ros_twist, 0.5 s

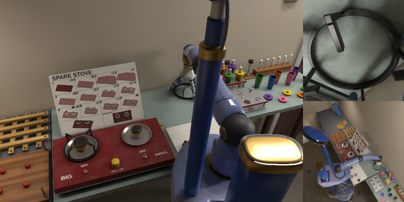R 694 94 18, -1 0 -100, 91 41 -1, 142, tips 0 -90 142, 77 45 143, -78 45 142. Base. Camera -571 268 948, 78 2 -63, 2 -100 -1

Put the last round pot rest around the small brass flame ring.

twist: {linear: {x: 0.000, y: 0.000, z: -0.007}, angular: {x: 0.00, y: 0.00, z: 0.00}}
gripper: {position: 0.142}
thumb: {thumb_x: 0.000, thumb_y: 0.010, thumb_z: 0.006}
index: {index_x: -0.007, index_y: -0.005, index_z: 0.004}
middle: {middle_x: 0.012, middle_y: -0.007, middle_z: 0.007}
cmd_vel: {linear: {x: 0.000, y: 0.000}, angular: {z: 0.000}}
